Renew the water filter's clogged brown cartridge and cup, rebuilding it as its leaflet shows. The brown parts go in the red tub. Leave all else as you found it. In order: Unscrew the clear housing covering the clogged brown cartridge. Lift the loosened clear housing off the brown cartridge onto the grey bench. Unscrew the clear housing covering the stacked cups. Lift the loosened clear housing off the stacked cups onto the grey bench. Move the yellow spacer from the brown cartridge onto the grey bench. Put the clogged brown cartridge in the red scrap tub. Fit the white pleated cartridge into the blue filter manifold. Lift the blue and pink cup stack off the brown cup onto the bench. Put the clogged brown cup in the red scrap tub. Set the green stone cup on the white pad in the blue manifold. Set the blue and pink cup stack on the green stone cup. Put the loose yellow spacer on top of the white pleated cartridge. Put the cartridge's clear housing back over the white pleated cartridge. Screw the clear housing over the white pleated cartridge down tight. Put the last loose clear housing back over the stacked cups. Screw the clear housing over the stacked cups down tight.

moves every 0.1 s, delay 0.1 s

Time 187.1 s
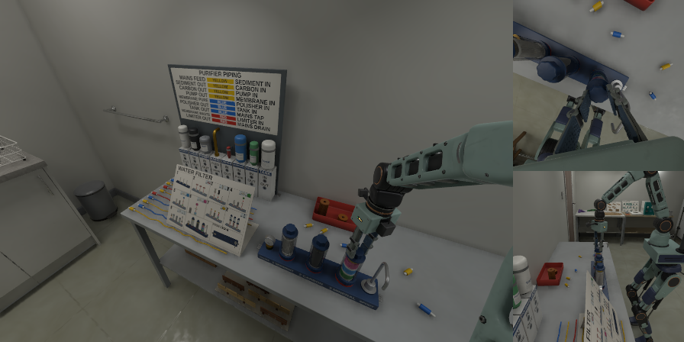C534 R579638342499600500599501515036e560517273

R501500501500555500500
R501500501500556500500
R501500501500555500500
R501500501500555500500
R501500501500555500500
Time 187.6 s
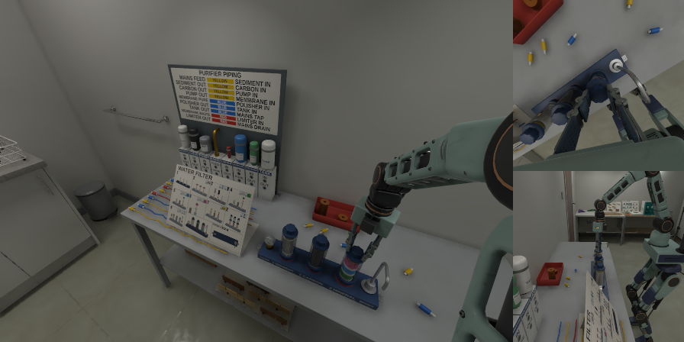C534 R579638342500600500563500422036e555517274

R501500501500555500500
R501500500500556500500
R501500500500555500500
R501500500500554500500
R501500500500555500500
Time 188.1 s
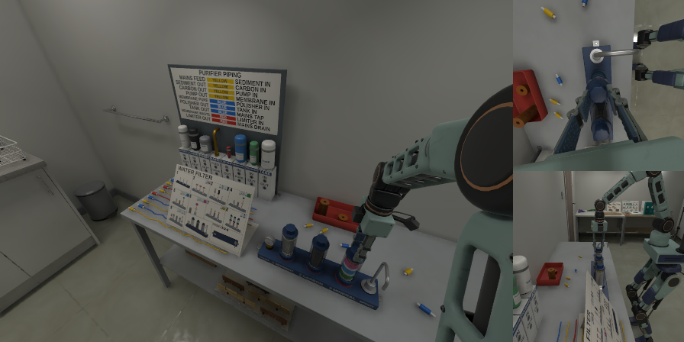C534 R579638342500600500465500406036e550517276

R501500500500555500500
R501500500500555500500
R501500500500555500500
R501500500500554500500
R501500500500549500500
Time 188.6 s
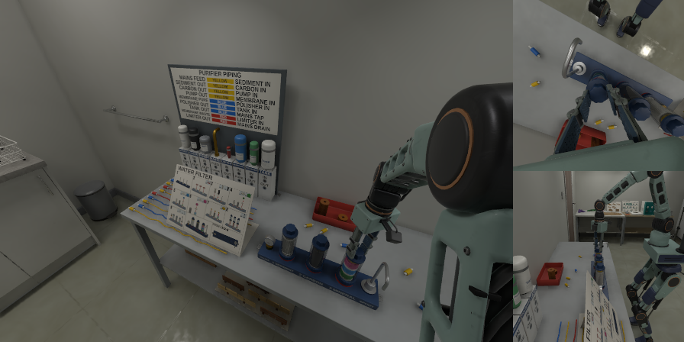C534 R579638342500600500401500483036e545518279

R501500500500541500500
R501499500500524500500
R501499500500508500500
hold
hold
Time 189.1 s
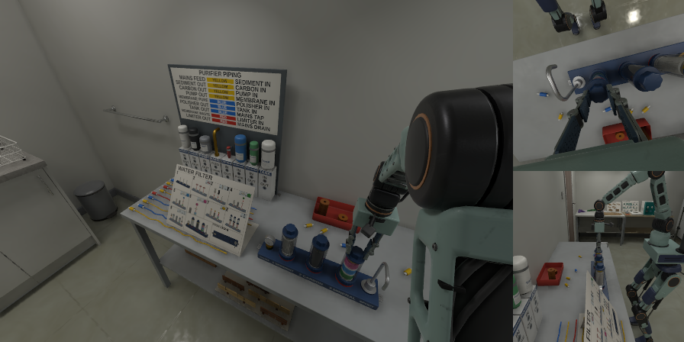C534 R579638342500600500409500542036e541518280

R501499500500500500515
hold
hold
hold
hold
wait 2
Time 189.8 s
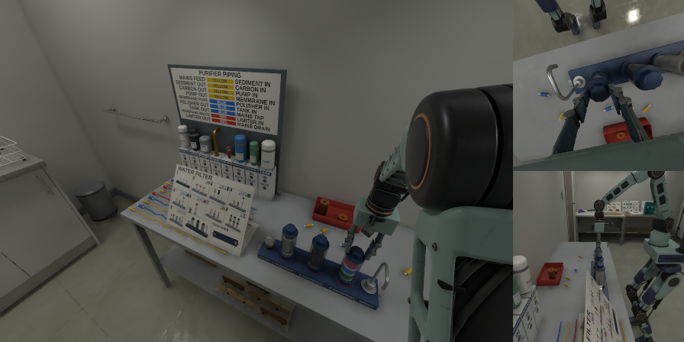C534 R579638342500600500409500542052e541518280

R499501500
R499500500500490500500
R499497500500474500500
R501496500500460500500
R501498500500450500500
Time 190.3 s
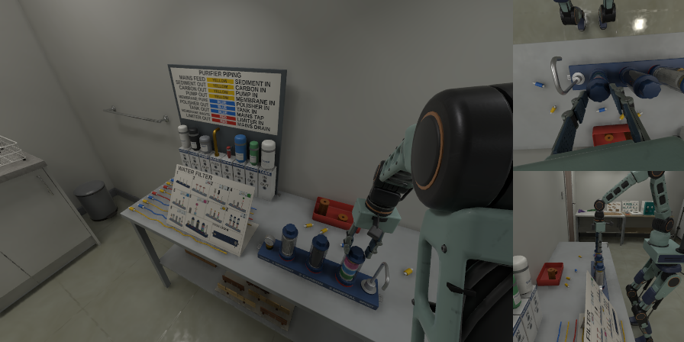C534 R579637342500600500401500517052e542518279

R500500500500446500500
R500500500500446500500
R500500500500446500500
R500500500500445500500
R500500500500445500500
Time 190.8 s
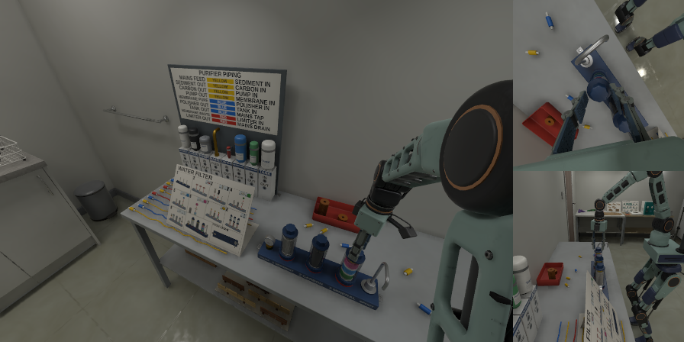C534 R579637342500600500434500425052e547517277

R500500500500445500500
R500500499500445500500
R500500500500445500500
R500500500500446500500
R500500500500446500500
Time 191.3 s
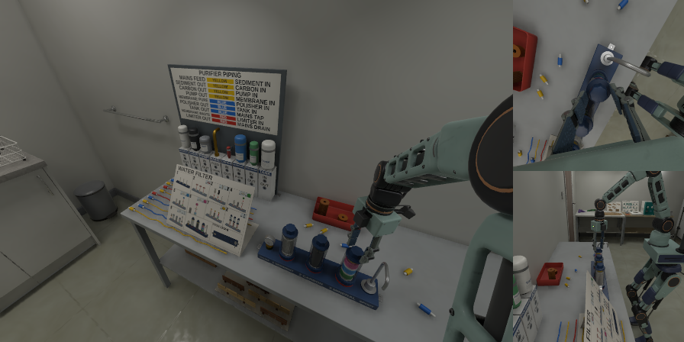C534 R579637342500600500532500405052e552517275

R500500500500446500500
R500500500500445500500
R500500500499445500500
R500501500499445500500
R500501500500445500500
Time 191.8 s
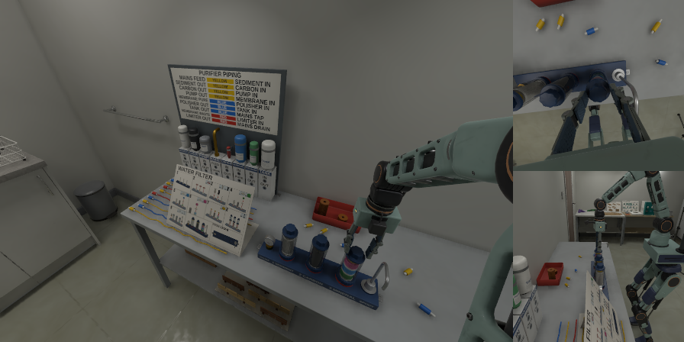C534 R579637342500600500598500480052e557517273

R500500500500446500500
R500499500500445500500
R500500500500445500500
R501500500500445500500
R500500500500445500500
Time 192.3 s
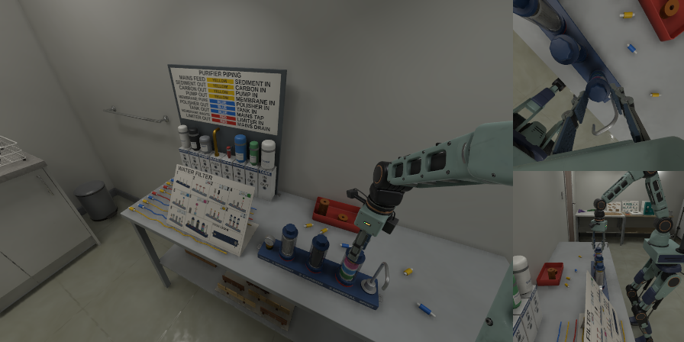C534 R579637342500600500567500574052e561517272

R500500500500446500500
R500500499500445500500
R500500500500445500500
R500501500500446500500
R500501500500445500500
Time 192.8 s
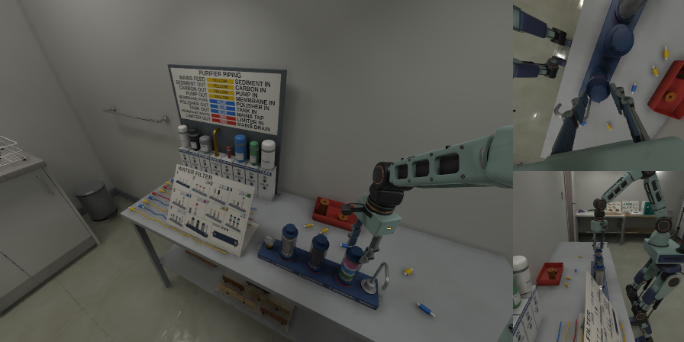C534 R579637342500600500470500595052e567518270

R500500500500445500500
R500501500500449500500
R500503500500455500500
R500503500500467500500
R500502500500485500500
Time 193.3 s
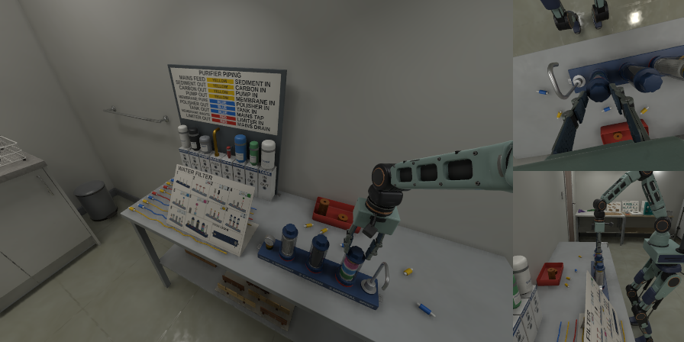C534 R579638342500600500405500532052e573520269

hold
R500500500
hold
R500500500500500500474
R500500500
hold
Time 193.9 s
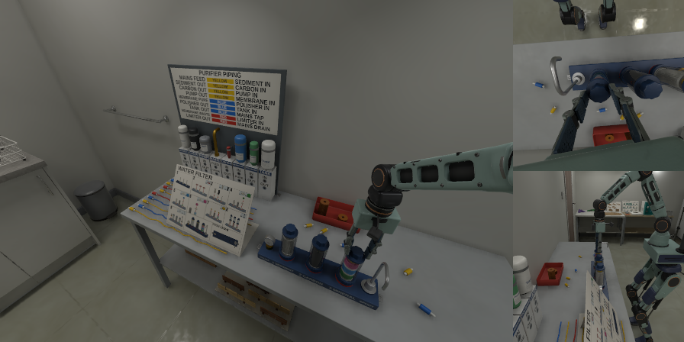C534 R579638342500600500403500525045e575520268

hold
hold
hold
R501500500500510500500
R501500500500527500500
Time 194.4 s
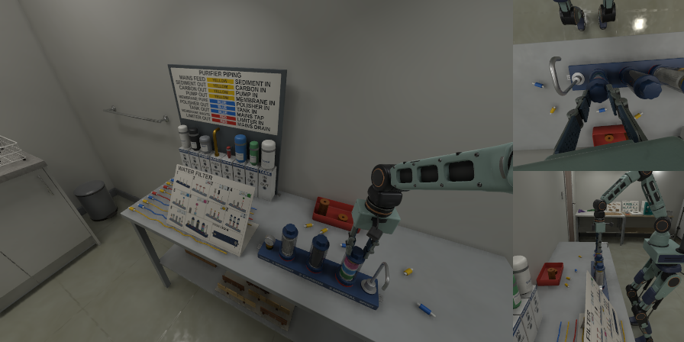C534 R579638342500600500404500527037e575520268

R501500500500542500500
R501500500500552500500
R501500500500557500500
R501500500500557500500
R501500500500557500500
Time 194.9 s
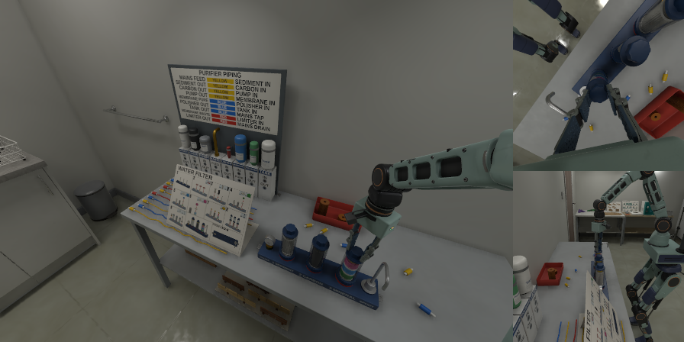C534 R579638342499600500459500591037e569519270

R501500500500556500500
R501500500500557500500
R500500500500557500500
R501500500500558499500
R501500501500557500500
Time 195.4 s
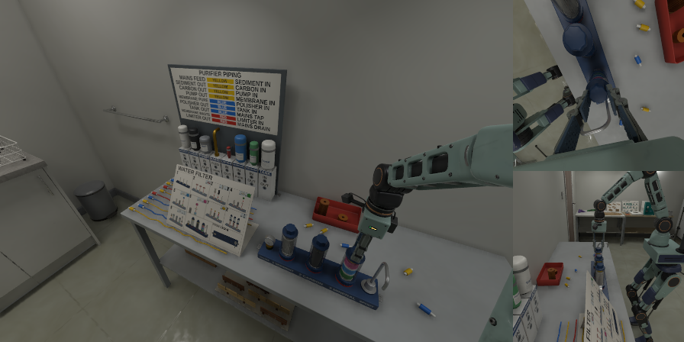C534 R579639342499600500561501579037e563517272

R501500501500557500500
R501500501500556500500
R501500501500557500500
R501500501500557500500
R501500501500557500500
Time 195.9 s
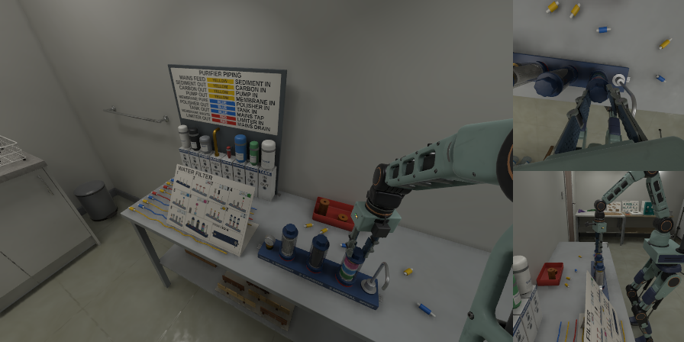C534 R579639342499600500599500483037e558517274

R501499501500556500500
R501499501500556500500
R501499501500558500500
R502499501500557500500
R502499501500556500500
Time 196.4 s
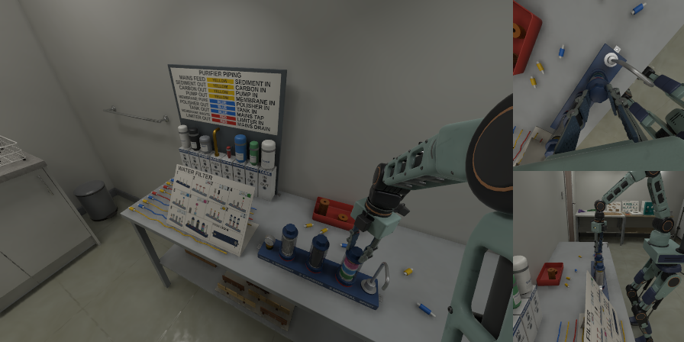C534 R578639342499600500532500405037e553517276

R502499501500557500500
R501499500500557499500
R501499500500557499500
R501499500500556500500
R501499500500553500500
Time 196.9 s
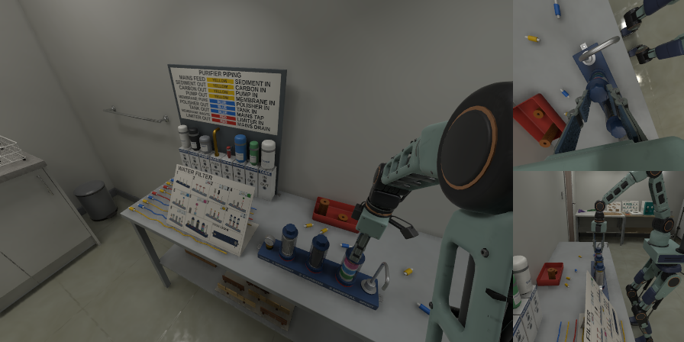C534 R579639342499600500431500427037e547517278

R501499500500547500500
R501499500499540500500
R501499500499530500500
R501499500500522500500
R501499500500516500500
